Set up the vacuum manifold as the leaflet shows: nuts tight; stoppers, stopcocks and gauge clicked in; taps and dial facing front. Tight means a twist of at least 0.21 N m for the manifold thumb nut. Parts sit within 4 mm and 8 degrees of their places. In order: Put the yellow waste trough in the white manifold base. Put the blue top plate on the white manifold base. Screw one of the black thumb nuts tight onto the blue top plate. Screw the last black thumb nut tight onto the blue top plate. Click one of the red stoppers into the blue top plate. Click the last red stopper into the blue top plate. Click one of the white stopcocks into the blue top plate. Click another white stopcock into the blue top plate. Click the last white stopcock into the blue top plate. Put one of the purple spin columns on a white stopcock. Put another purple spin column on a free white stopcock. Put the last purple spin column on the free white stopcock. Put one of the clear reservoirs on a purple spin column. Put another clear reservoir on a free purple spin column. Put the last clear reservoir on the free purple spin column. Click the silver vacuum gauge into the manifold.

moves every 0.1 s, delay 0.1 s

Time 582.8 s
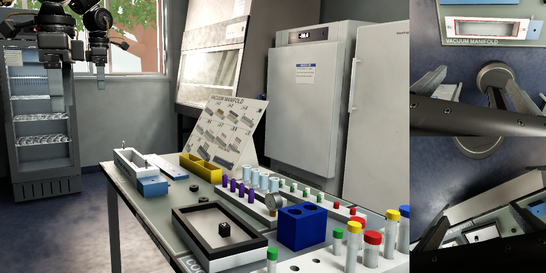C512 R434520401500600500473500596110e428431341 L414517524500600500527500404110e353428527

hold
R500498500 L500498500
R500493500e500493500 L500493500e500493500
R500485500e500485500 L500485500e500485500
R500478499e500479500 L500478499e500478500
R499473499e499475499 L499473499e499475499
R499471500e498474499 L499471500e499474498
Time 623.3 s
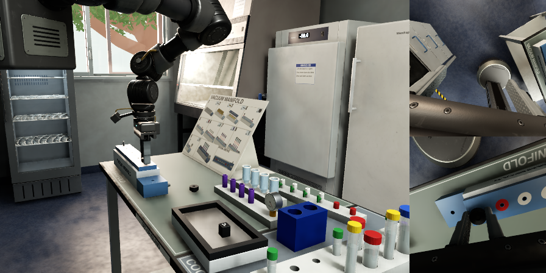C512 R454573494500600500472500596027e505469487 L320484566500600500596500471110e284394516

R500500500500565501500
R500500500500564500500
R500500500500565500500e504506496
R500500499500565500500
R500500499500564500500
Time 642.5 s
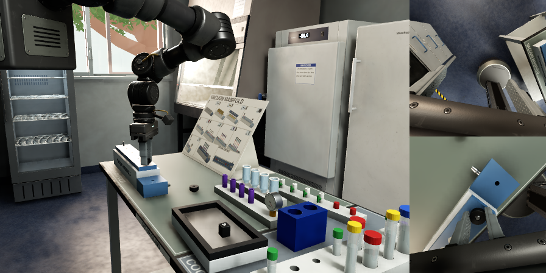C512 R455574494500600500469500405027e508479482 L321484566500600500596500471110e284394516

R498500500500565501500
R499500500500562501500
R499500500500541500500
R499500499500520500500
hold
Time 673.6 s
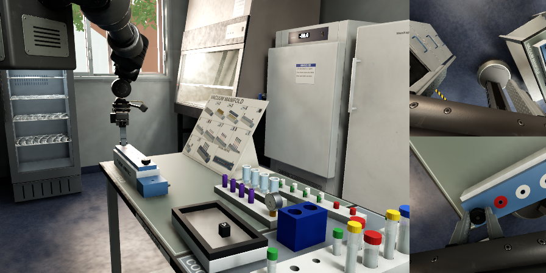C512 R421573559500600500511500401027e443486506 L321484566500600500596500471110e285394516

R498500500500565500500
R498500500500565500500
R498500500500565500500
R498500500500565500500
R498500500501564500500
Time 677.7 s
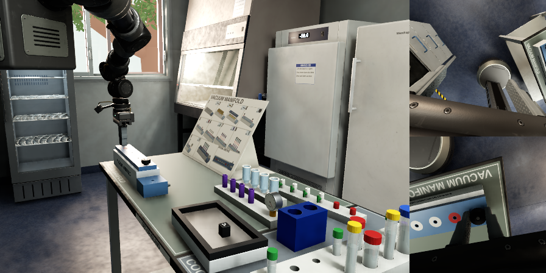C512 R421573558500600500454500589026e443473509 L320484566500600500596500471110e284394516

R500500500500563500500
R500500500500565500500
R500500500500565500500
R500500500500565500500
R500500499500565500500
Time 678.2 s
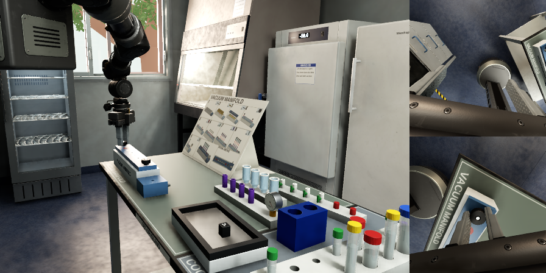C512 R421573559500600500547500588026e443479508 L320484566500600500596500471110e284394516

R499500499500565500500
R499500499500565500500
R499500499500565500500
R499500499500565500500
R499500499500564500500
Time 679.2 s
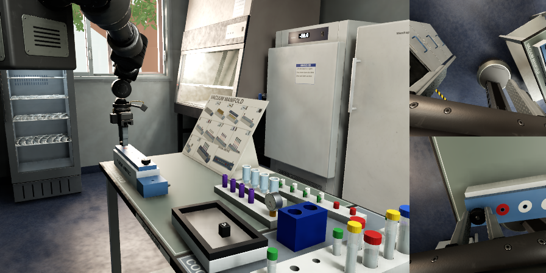C512 R421573559500600500542500409026e442486506 L321484566500600500596500471110e285394516

R498500499500565500500
R498500500500565500500
R498500500500565500500
R498500500500565500500
R498500500500565500500
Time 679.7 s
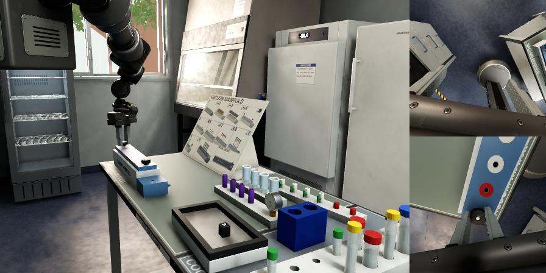C512 R421574558500600500438500421026e443489505 L321484566500600500596500471110e284394516

R498500500500565500500
R498500501500561500500
R498500501501541500500
hold
hold
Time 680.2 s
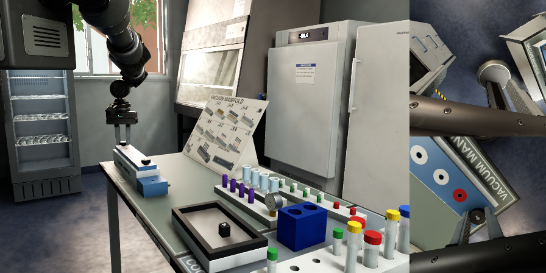C512 R421574558501600500400501507026e443491504 L321484566500600500596500471110e284394516

R499500500500502501500
hold
hold
R499500500500501500515
hold
hold
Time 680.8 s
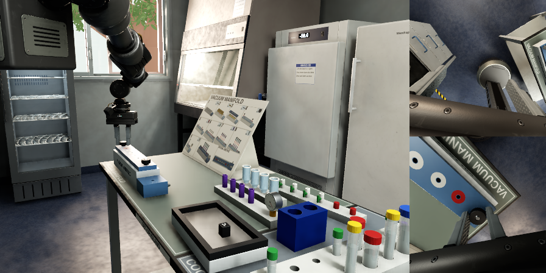C512 R421574558500600500401501510038e444491504 L321484566500600500596500471110e284394516

hold
R500496500
R501490500
R501485501
R499483501501500501500e505486506
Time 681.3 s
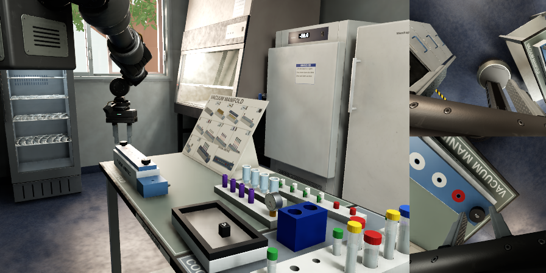C512 R421571558501600500401501511041e444491504 L320484566500600500596500471110e284394516

R501482501502500501500e513477509
R508485495500500500500e522473508
R514488488e530480504
R516489486498500500500e530488500
R515487488e528490499
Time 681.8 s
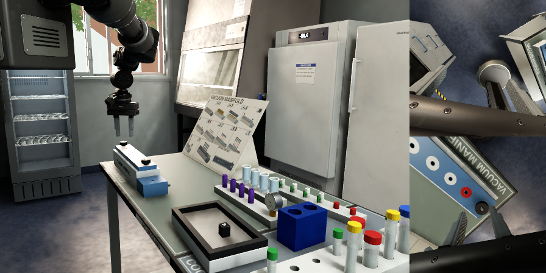C512 R424564556500600501401500511041e452482507 L320484566500600500596500471110e284394516

R518489487499499500503e530489497
R530492479500499500500e548487492
R543497470500499500500e561486486
R551500465500499500497e565482481
R552501463499498501500e560477479
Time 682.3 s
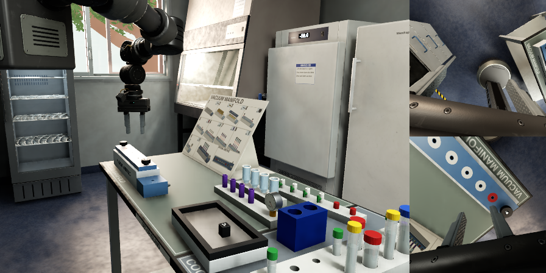C512 R438560546501600501400501510044e473476504 L320484566500600500596500471110e284394516

R552500463e556477476
R551499463499499501496e552483473
R550499464500499500500
R551500464500499500500
R551500465500498500500
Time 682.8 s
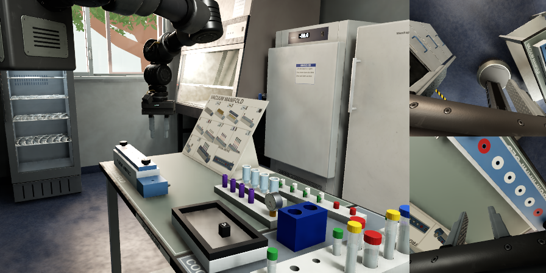C512 R463560528500600501400500508038e500468491 L320484566500600500596500471110e285394516

R551500465
R551500464499499500500e537494459
R550500465499499500503
R550500465
R549500464500499500500
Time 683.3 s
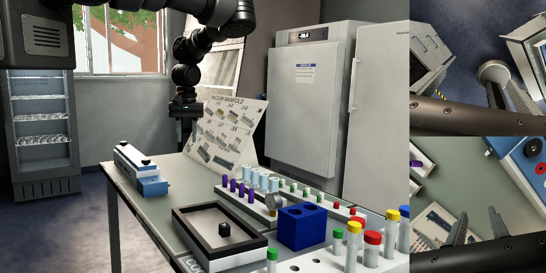C512 R488560511500600500400500505040e521466470 L321484566500600500596500471110e284394516

R550500464500499500495
R551500463500498500494
R551500464e519493453
R551500464e516492453
R550499465500499500500
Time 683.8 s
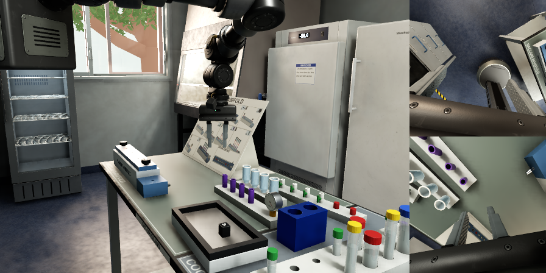C512 R513560493500600500400500503035e533464446 L321484566500600500596500471110e284394516

R550500464
R550500465500498499500
R551500464
R551500464500499500503
R551500464500499500497
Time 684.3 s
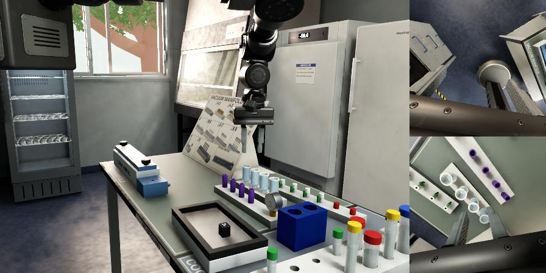C512 R538560476500600500400500501035e538462424 L321484566500600500596500471110e284394516

R550500465
R550500465500499499500
R551500464500499499500
R551500464500498499500
R549503465e501499496
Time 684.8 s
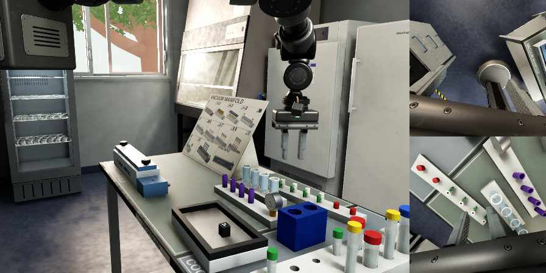C512 R563561458500600500400500499032e538461411 L321484566500600500596500471110e284394516

R546510467499499500500
R540520473500499500503
R533530478
R522538485
R513539491499500499495
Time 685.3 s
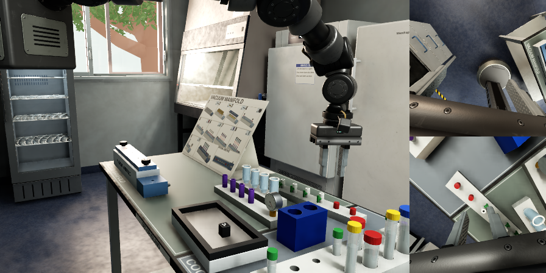C512 R583569444499600500400499497035e538465415 L321484566500600500596500471110e284394516

R505534495
R501524498500500499500
R499512500
hold
hold
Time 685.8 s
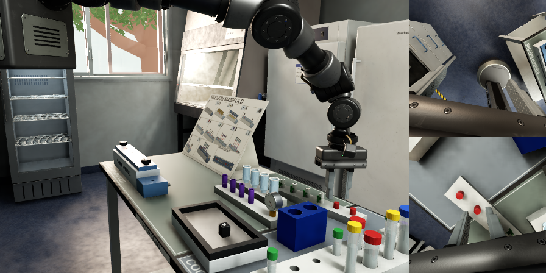C512 R585582442500600500400500497030e536475422 L321484566500600500596500471110e284394516

hold
hold
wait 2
R501506500
R501513501
R501516501
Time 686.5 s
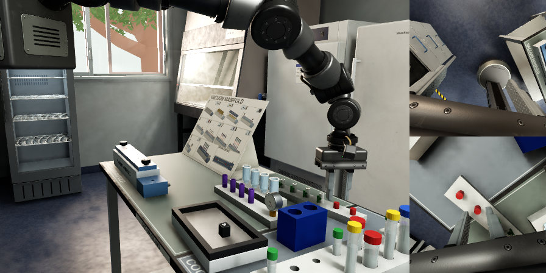C512 R585583442500600500400500497030e536476423 L320484566500600500596500471110e284394516

R500513501
R500508500
hold
hold
R499499500500500500478
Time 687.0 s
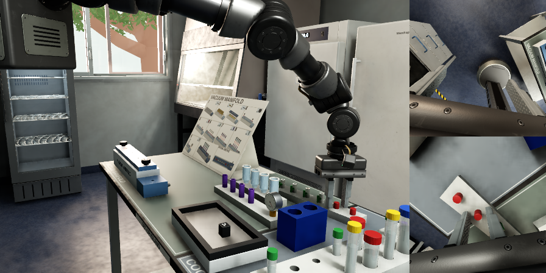C512 R585588443500600500400500497030e535481426 L321484566500600500596500471110e284394516

hold
R500500500
hold
hold
hold
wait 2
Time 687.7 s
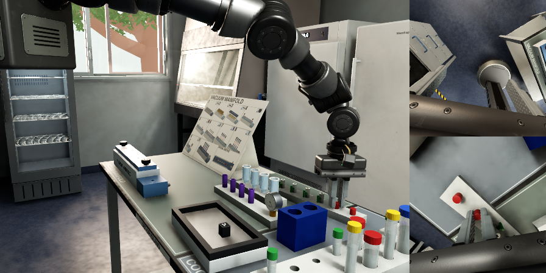C512 R585587443500600500400500497013e535481426 L321484566500600500596500471110e284394516

R500488500
R500474501
R499457501
R494448503
R484446509500499500500
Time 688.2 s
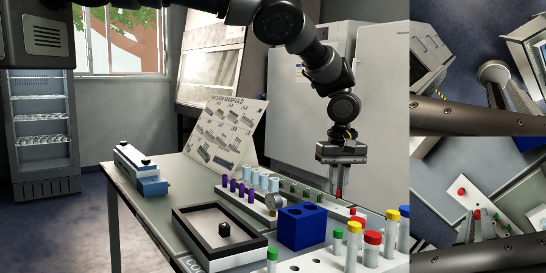C512 R585576443500600500400501497013e537473421 L321484566500600500596500471110e284394516

R474451516
R464463524500498501500
R457476529
R452488532499498501500e501492499
R450495533e501494507
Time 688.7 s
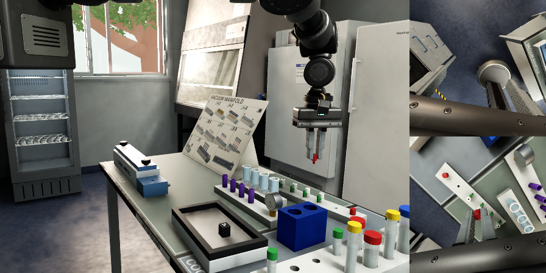C512 R570557453501600500400501495013e538461409 L320484566500600500596500471110e284394516

R449499534500498501500
R449500534500498501500
R449500534
R449500533500498500500
R449501533
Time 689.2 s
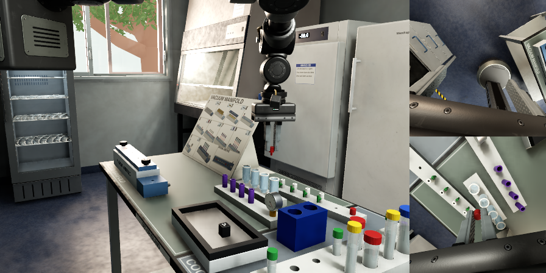C512 R545557470500600500400500492013e539460415 L321483566500600500596500471110e285394516

R450500533500498501500
R450500533500498501500e496500539
R450500534e494498542
R449500534500498500500
R450500533500498500500
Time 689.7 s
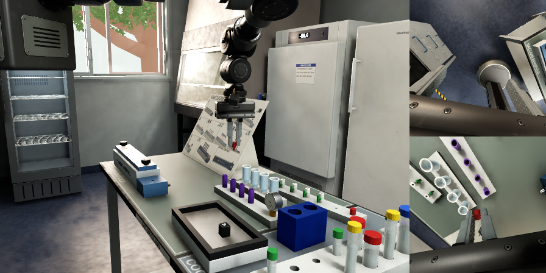C512 R520557486500600500401500489013e537460433 L321484566500600500596500471110e285394516

R449499533500498500500
R450500533500498501500
R450500533500498501500
R449500533500498501500
R449499533501498500500e472500549
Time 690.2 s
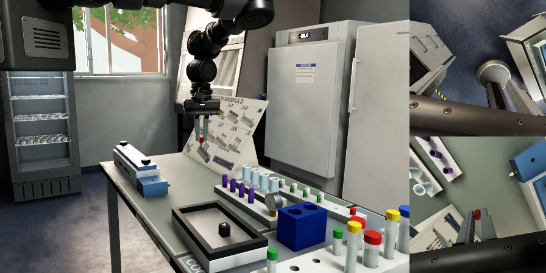C512 R496557502500600500401500486013e529462456 L321484566500600500596500471110e285395516

R450499533501498500500
R450500533500498500500
R449500533500498500500
R449500533500498500500
R450500533500498500500e457501540
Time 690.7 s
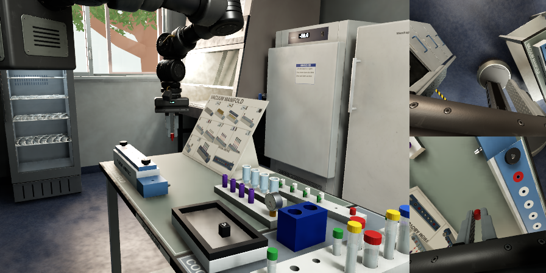C512 R471557519500600500402500482013e514464480 L320484566500600500596500471110e284394516

R450500533500498500500e453492539
R450499533501498500500e451491536
R450499533501498500500e450495532
R450500533
R451501533500498500500
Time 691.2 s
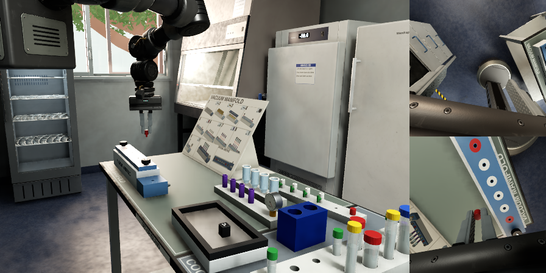C512 R446557535500600500402500479013e490462498 L320484566500600500596500471110e284394516

R453504531
R460515526501498500500
R471526518
R485529510
R495523504
